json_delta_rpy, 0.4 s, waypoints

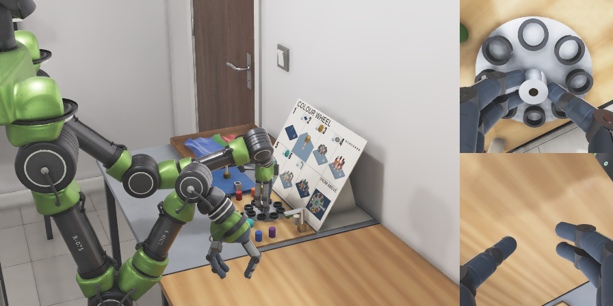R 446 -324 142, 9 1 -100, -77 64 -7, 40, tips 0 -29 145, 12 27 146, -12 28 147. L 719 125 37, 0 0 -100, 64 77 0, 19, tips 0 17 145, 12 -20 147, -12 -18 147. Base. Camera 15 -1468 972, 32 86 -40, 93 -36 -2

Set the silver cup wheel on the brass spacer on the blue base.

{"right": {"position": {"x": -0.1, "y": 0.4, "z": 0.2}, "rotation": {"roll": 0.0, "pitch": -0.2, "yaw": 0.3}, "thumb": {"thumb_x": 0.0, "thumb_y": 0.3, "thumb_z": 0.0}, "index": {"index_x": 0.0, "index_y": -0.6, "index_z": -0.1}, "middle": {"middle_x": 0.0, "middle_y": -0.4, "middle_z": -0.1}}, "left": {"position": {"x": 0.1, "y": 0.1, "z": 11.4}, "rotation": {"roll": -0.2, "pitch": 0.4, "yaw": -0.6}, "grip": 0.03, "thumb": {"thumb_x": 0.0, "thumb_y": -8.8, "thumb_z": -3.2}, "index": {"index_x": 0.0, "index_y": 6.8, "index_z": -1.9}, "middle": {"middle_x": 0.0, "middle_y": 6.7, "middle_z": -2.1}}, "base": {"forward": 0.0, "left": -0.2, "turn_left": 0.0}}
